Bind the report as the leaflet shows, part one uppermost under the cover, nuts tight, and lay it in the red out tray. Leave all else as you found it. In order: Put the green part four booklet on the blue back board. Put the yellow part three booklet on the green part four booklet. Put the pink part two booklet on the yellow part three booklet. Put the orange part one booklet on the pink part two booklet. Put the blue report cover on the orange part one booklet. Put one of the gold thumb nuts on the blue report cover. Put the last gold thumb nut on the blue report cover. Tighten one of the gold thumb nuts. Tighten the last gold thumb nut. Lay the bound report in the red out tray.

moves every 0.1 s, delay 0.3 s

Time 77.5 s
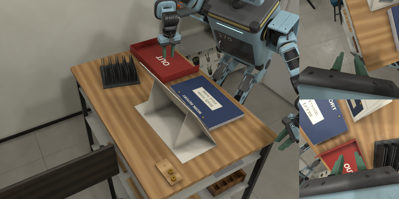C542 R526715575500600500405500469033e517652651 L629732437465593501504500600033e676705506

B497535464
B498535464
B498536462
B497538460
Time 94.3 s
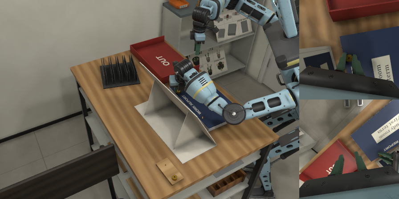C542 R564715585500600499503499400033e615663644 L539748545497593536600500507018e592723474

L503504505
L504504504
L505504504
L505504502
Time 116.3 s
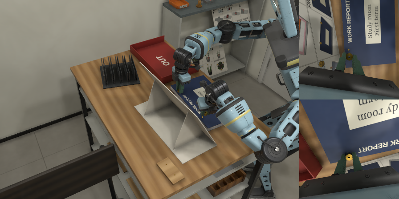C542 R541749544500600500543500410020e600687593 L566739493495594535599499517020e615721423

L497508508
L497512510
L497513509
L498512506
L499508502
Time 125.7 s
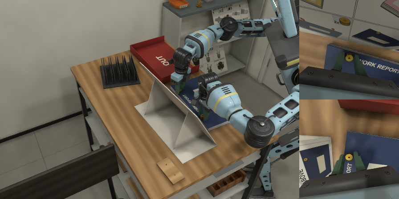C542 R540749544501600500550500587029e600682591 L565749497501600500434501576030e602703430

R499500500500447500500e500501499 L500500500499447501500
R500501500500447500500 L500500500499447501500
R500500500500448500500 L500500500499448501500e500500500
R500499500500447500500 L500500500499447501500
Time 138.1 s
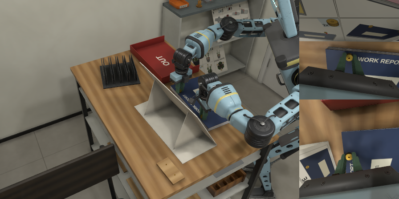C542 R540750544500600500591500542018e600681591 L565750497501600500488500599019e601702430

R500500500500553500500 L499500499500554499500
R500500500500541500500 L499500499500541499500
R500500500500520500500 L500500499500520499500
hold
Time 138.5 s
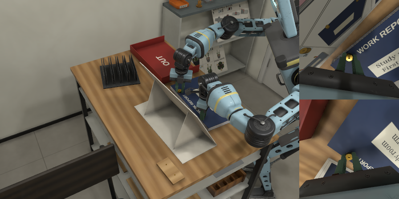C542 R540750544500600500593500463018e601679590 L565750497501600500565500576018e601701430

hold
R500500501500500500510 L500500500500499499510
hold
L500500500
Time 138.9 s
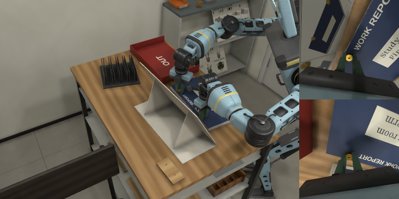C542 R540750544500600500585500447018e601679589 L565750497501600500577500564018e601701429

L500500500500500500500
R500500499500496500500 L500500500500496500500
R500500499500477500500 L500500500500478500500
R500500500500457500500 L500500500499458501500
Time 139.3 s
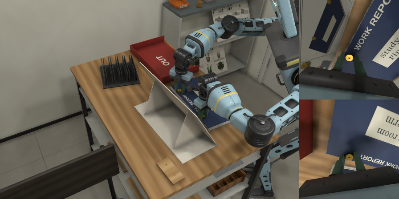C542 R540750544500600500585500447028e601679590 L565750497501600500577499564028e601701430

R500500501500448500500 L500500500499448501500e500500500
R500500500500447500500 L500500500499446501500
R500501500500447500500 L499500500499446501500
R500500500500446500500 L500500500500447501500
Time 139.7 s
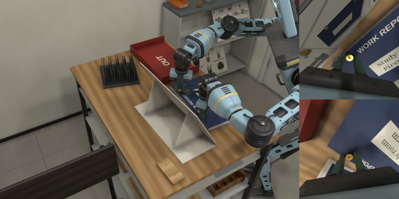C542 R540749544500600500599500488028e601680590 L565750497501600499543500590028e601702430

R500500500500447500500 L500500500500447501500e500501500
R500500500500447500500 L500500500499447500500
R500500500500446500500 L500500500499446500500
R499500500500447500500 L500501500499447501500
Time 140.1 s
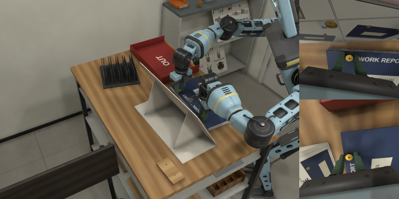C542 R540749544500600500577500564028e600681591 L565750497501600500464500593028e602703430

R500500500500447500500 L500500500499447501500e501501499
R500500500500446501500 L500500500499446501500
R500500500500446501500 L500500500499446501500
R500501500500447500500 L500501500500447500500
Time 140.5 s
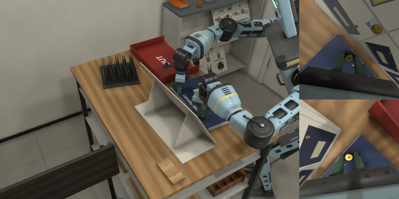C542 R540750544500600500496500600028e600684591 L565750497501600500404501528028e602704430

R500500500500446500500 L500500500500447500500e500501500
R500500500500446500500e500499500 L500500500499446501500
R500500500500447500500 L500500500499446501500
R500500499500447500500 L500500500499446501500
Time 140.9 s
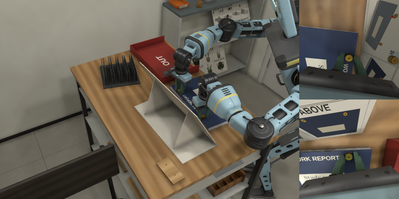C542 R540750544500600500424500565028e600685592 L565750497502600500414501449028e602705430

R500501500500447500500 L500500500499447500500
R499500500500446500500 L500500500500447501500
R500500500500446500500 L500500500499446501500e500501500
R501500500500446500500 L500500499499446501500
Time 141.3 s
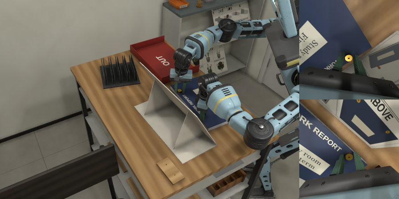C542 R540750544500600500400500501028e600685592 L565750497501600499468500405028e602706431

R500500500500446500500 L500500500499447501500
R500500500500447500500 L500500500500447501500
R500500500500447500500 L500501500500447501500e501503500
R500500500500447500500 L500500500499447500500
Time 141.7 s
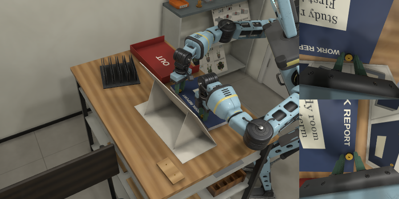C542 R540750544500600500439500420028e600686593 L565750497501600499556499417028e602708431

R500500500500447500500 L500500500499447500500
R500500500500451500500 L500501500499451501500
R500500500500470500500 L500500500499469501500
R500501500500489500500
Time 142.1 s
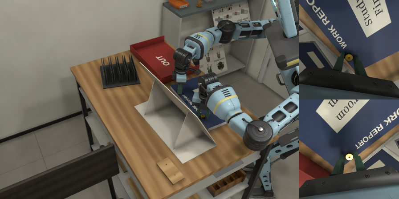C542 R540750544500600500507500400028e600687593 L565750497502600500597498474028e602709431

hold
R500500500500500500471 L500501500500500500471
hold
hold
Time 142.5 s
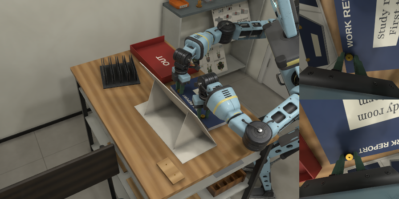C542 R540750544500600500543500410028e600688593 L565750497501600499599499511028e602711432

hold
R500500500501504500500 L500500500500504500500e500496498
R500500500501523500500 L500500500501523499500e499494499
R500500500500543500500 L500500500501543499500
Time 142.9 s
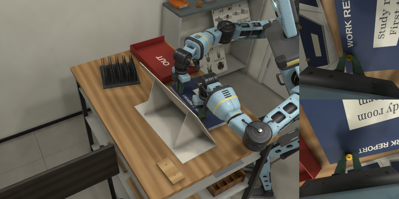C542 R540750544500600500543500410019e600688593 L565750497501600499599499512019e602711432

R500500500500551500500 L501500500501552499500
R500500500500553500500e500495499 L501500500501553499500
R500500500500553500500 L501500500500553498500
R500500501500553500500 L501500500500553498500e499494499
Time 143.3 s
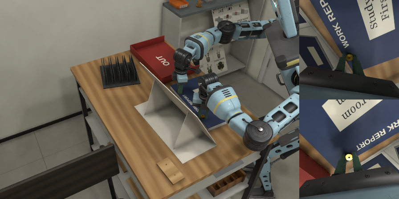C542 R540750544500600500490500400019e600687593 L565750497500600500591499458019e602709431

R500500501500554500500 L501500500500554498500
R500500501500554500500 L501500499500554498500
R500500500500554500500 L501500499500554499500
R500500500501553500500 L501500499500553499500
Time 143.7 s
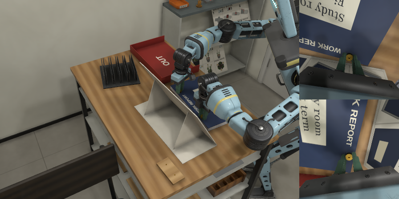C542 R540750544500600500428500431019e600686593 L565750497501600500542500409019e602708431

R500500500500553500500 L501500499500553499500e499494499
R500500500500554500500 L501500499500554498500
R500500500500554500500 L501500499500554498500
R499500500500554500500 L501500498500554499500
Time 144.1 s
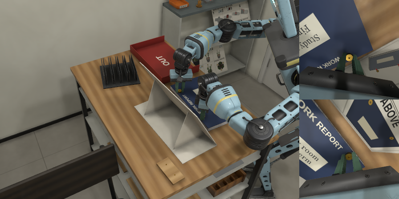C542 R540750544500600500401500515019e600685593 L565750497501600500454500411019e602706430

R499500500500554500500 L501500498501555499500
R499500500500554500500 L500500498501555499500e500494499
R499500500501555500500 L500500499500554499500
R500500500500555500500e500494497 L500500501500554499500
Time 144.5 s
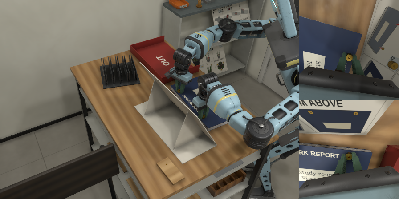C542 R541750544500600500443500582019e600684592 L565750497501600500404501472020e602705430

R500500500500555500500 L500500501501555499500
R500500500500555500500 L501500500501554499500
R500500500500554500500 L501500500501554499500
R500500500500553500500 L501500500501554499500e499496500
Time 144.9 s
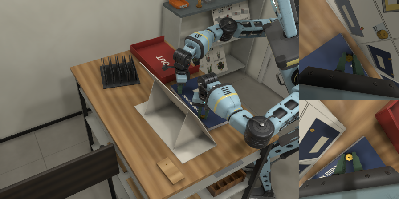C542 R540750544500600500521500598020e600683591 L565750497501600499414501551019e602703430

R501499500500554500500 L501500500500554499500
R501499499500554499500 L501500499500554499500
R500499500500554499500 L501500499500554498500
R500500500500554500500 L501500499500554498500e500496499
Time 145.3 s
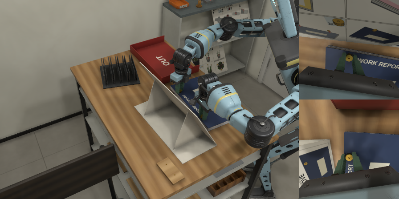C542 R540750544500600500579500561021e600682591 L565750497501600500469500595019e602702430

R500500500500554500500 L501500499500553499500
R500499500500550500500 L501500499500550499500
R499499500500531500500 L501500499500531499500
L501500499500511499500
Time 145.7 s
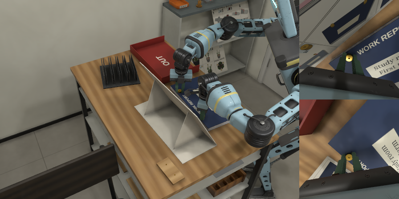C542 R540750544500600500599500483018e601681590 L565750497501600500548500588018e601701430

R499499500500502500500
hold
R499499500500500500511 L500500499500500499511
hold
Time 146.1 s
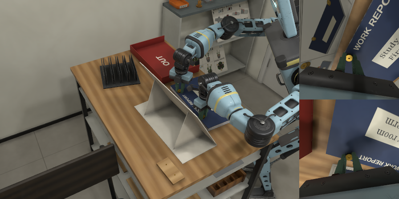C542 R540750544500600500586500448018e601680590 L565750497500600500577500564018e601701430

hold
R500501500500500500500
R501501500500497500500 L500500500500496500500
R501500500500478500500 L500500500500478500500
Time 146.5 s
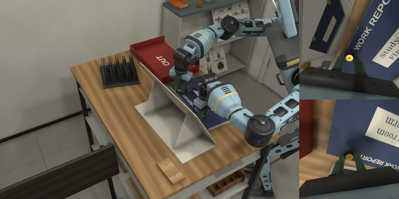C542 R540750544500600500585500448029e601680590 L565750497501600500577499564029e601701430

R500500500500457500500 L500500500499457500500e499499501
R500501500500448500500e500501500 L500500500499448501500
R500500500500446500500 L500500500499446501500
R500499500500447501500 L500500499499447501500
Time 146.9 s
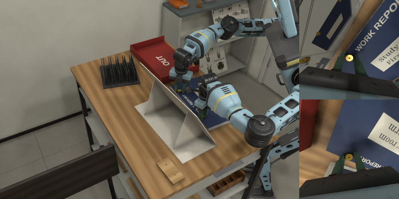C542 R540750544500600500598500478029e601681590 L565750497502600500552499586029e601701430

R500500500500447500500 L500501500499447501500
R500500500500447500500 L500501500499447501500e500501501
R500500499500447500500 L500501500499447501500
R499501500500447500500 L499501499499447501500
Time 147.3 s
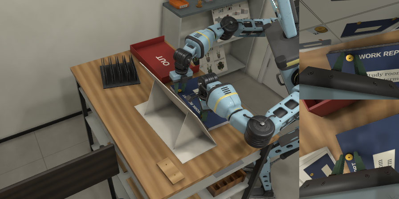C542 R540750544500600500588500548029e600681591 L565750497501600499483501598029e601702430

R500501500500447500500 L500501500500447501500
R499500500500446500500 L499501500500446501500e500501500
R499500500500446500500 L499500499499446500500
R500500500500447500500 L499500499499447500500
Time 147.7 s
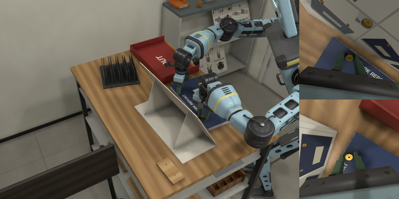C542 R541750544500600500516500599029e600683591 L565750497501600500412501547029e602704430

R500500500500447500500 L500501500499447501500
R500501500499447500500 L501501500499446501500e500502501
R500500500499448500500 L500500499499447500500
R500500500500447500500 L500500499500447500500
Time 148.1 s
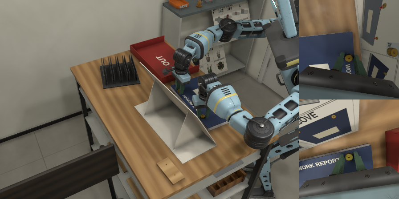C542 R540750544500600500447500585029e600684591 L565750497501600500403501478029e602704430

R500500500500446500500 L500501500500447501500
R500500500500447500500 L500500500499447501500e500501500
R499500500500447500500 L499500501499447501500
R500501500500446500500 L499501501499446501500
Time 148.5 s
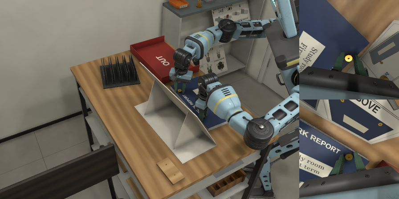C542 R540750544500600500400500510029e600686592 L565750497501600500458500409030e602707430

R500501500500447500500 L500501500499447501500
R500500500500446500500e500498500 L499501499499446501500e501502500
R500500499500447500500 L500501499500446500500
R499499500500446500500 L500501499499446500500
